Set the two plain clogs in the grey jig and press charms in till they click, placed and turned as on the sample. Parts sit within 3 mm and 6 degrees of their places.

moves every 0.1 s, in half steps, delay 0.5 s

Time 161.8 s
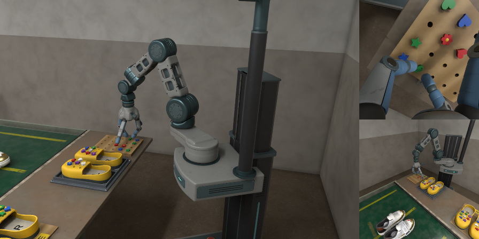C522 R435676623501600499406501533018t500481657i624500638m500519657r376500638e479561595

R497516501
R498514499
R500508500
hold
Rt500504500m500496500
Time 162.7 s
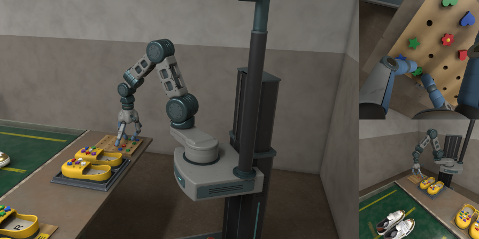C522 R434679623500600500406500533018t500481657i624500638m500519657r376500638e477562596

Rt500501499i499500501m500498499r501500501
Ri498500502r502500502
R500502500i497500503m500498498r503500503
R501500498r503500503
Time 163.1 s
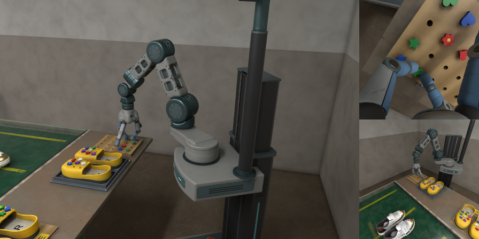C522 R434679623500600500406500533011t500485657i624500638m500515657r376500638e477562596

Ri498500502r504500504
hold
R500498500
Rr500500499
hold
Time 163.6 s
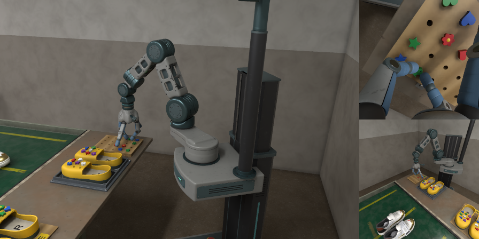C522 R434679623500600500406500533010t500485657i622500640m500515657r378500640e477562596

hold
R500498500
R500494500
R500492500
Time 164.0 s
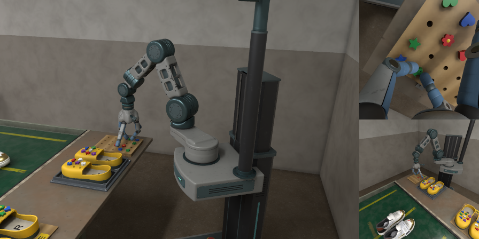C522 R434679623500600499406501533010t500485657i621500641m500515657r381500643e477562596

R500492500
R500488500
R500476500
R499458497
R493430486500498500500
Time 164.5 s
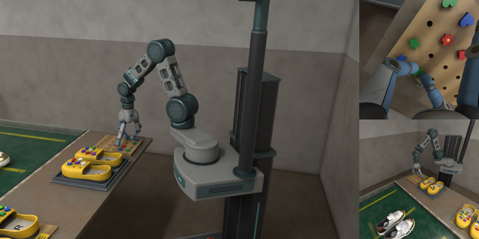C522 R434678623500600499406501533010t500485657i621500641m500515657r380500642e478562596

R483414468
R468438432500494500500
R453474400501492498500
R443494382501492498500e476498460
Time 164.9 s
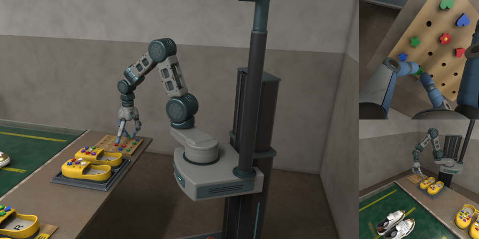C522 R434673623500600499406500533010t500485657i621500641m500515657r380500642e481560594

R442500379500492500500
R443500382497490501500
R443500382498490499500
R443500382500490500500
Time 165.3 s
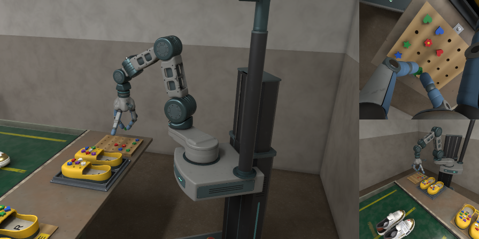C522 R430660613500600500405500531010t500485657i621500641m500515657r380500642e485558587

R444500380499490502500
R444500380499488502500
R443500382500490500500
R443500382500492500500
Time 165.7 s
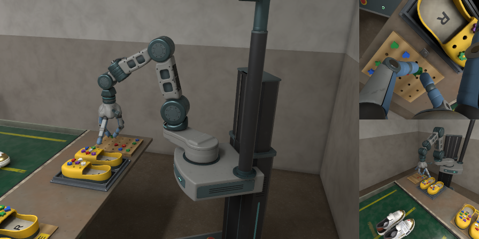C522 R417660588500600500403500525010t500485657i621500641m500515657r380500642e479557578

R443500385497492501500
R448502393497492501500
R455506404499494502500
R470518436
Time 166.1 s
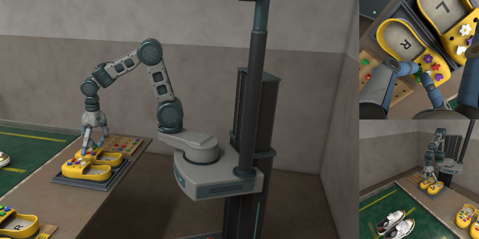C522 R405660562501600500401500517010t500485657i621500641m500515657r380500642e469558568

R485528471499498502500
R496520495
hold
hold
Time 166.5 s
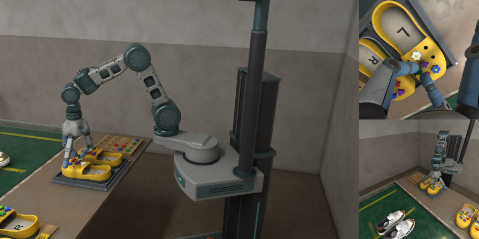C522 R393661536501600500401501511010t500485657i621500641m500515657r380500642e454563552

hold
R501502503
hold
R502504501
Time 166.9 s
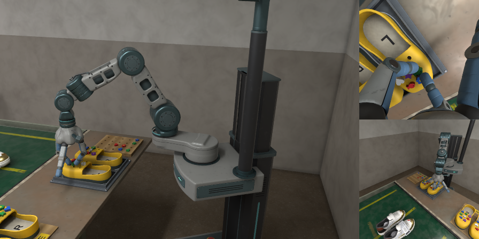C522 R391664532501600500401501510010t500485657i621500641m500515657r380500642e451564550

R502504501
R502506501
R500506500
R500506500
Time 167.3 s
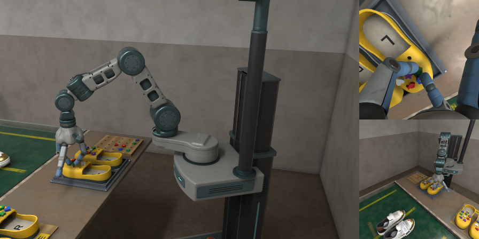C522 R391665533500600500401500510010t500485657i621500641m500515657r380500642e451564550

R500506500m500499500
hold
Rt500499500m500501500
R500496500t500498500m500501500
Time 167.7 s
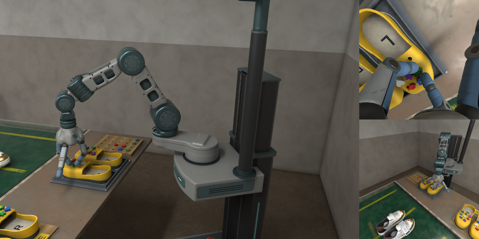C522 R391666533500600500401500510010t500485657i621500641m500515657r380500642e451564550

R500492500500504500500t500499500
R500488500500516500500t500497500m500502500
R500488500500526500500i502500498m500503500r498500498
R502492501500520500500t500497500r497500497
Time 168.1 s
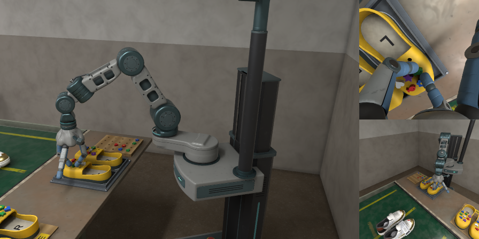C522 R391667533500600500401500510011t500485657i621500641m500515657r380500642e451565550

Ri503500497m500502500r497500497
hold
Rr498500498
Rt500504500m500495500
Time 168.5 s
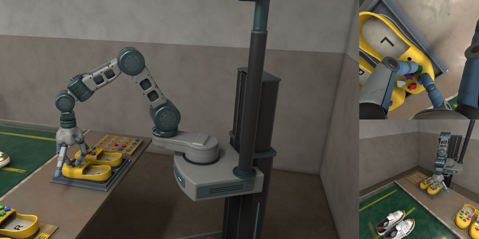C522 R391665533500600500402500518015t500483657i621500641m500517657r380500642e451564550

hold
hold
Rt500504500m500495500
Rt500504500m500495500
Rt500504500m500495500
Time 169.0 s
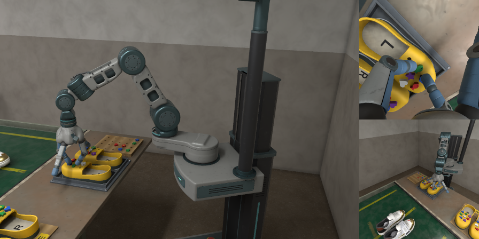C522 R391664533500600500403500524019t500481657i624500639m500519657r377500639e452564550

Rt500504500m500495500
Rt500504500m500495500
Rt500504500
R498502499t500504500
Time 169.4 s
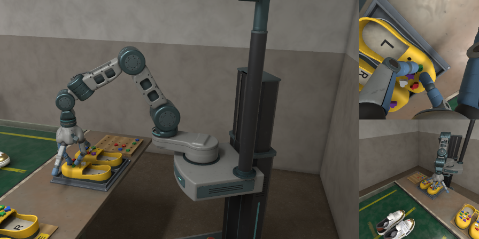C522 R391664533500600500403500524008t500486657i624500639m500513657r376500638e452564550

R498506499t500503498m500494497r501500500
R498514499t500503498i497500502m500493496r503500503
R500518500t500503498i496500504r505500505
R502522501t500505498i495500504m500492496r506500505
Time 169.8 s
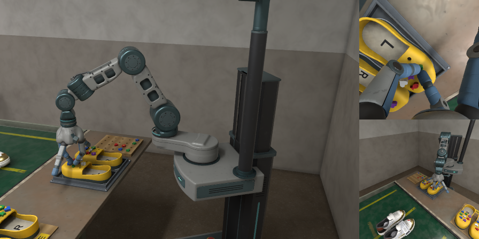C522 R391664533500600500403500524000t500490657i624500639m500508658r376500638e452564550

R502526501t500508497i493500505m500488494r506500505
R502526501t500509496i493500505m500486493r507500505
Ri493500505r507500505
Ri493500505r507500505
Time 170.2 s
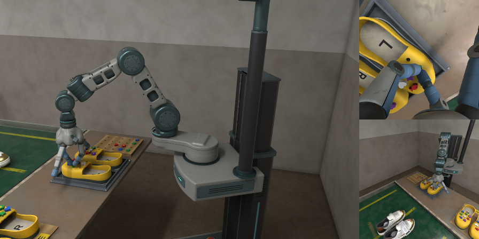C522 R391665533500600500403500524000t500491657i622500640m500506657r378500640e451564550

Ri493500505r507500505
R503522499i493500505r507500505
R502506501i493500504r507500504
R506486506t500508496i494500503m500487493r504500502
